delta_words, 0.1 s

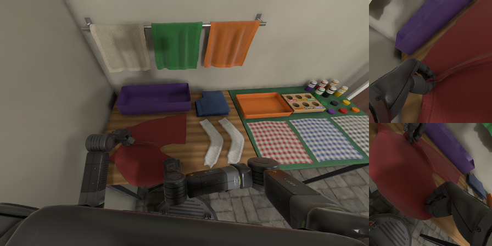R -69 622 176, 0 100 0, -25 0 97, 3, tips 15 38 124, 21 56 125, 4 56 125, -12 56 122, -28 59 109. L -305 620 337, 0 100 1, 7 1 -100, 0, tips 15 -41 123, 26 -54 126, 4 -56 126, -13 -48 122, -28 -50 109. Base. Head 5 52. Camera 1419, 0 80 61, 100 0 0

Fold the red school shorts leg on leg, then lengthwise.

R right 6 down 1 away 9 ccw 1 open 1t500499500i500500500m500500500r500501500l500501500 L right 0 tipaway 0t504469484i493519491m501512494r500500500l500500500 B500500500
